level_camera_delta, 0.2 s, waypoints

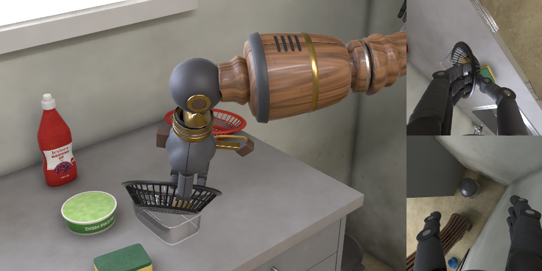R 633 498 1715, -38 92 -10, 35 24 91, 126, tips 0 -75 145, 23 74 147, 0 74 147, -23 74 147. L -43 509 778, -11 94 34, -14 32 -94, 0, tips 0 8 143, 23 -11 147, 0 -7 146, -23 -9 147. Camera 702, -1 47 88, 100 3 0

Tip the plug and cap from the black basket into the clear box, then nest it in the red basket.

R500500500 L488500509490503503500t500476486i500520490m500515492r500519490
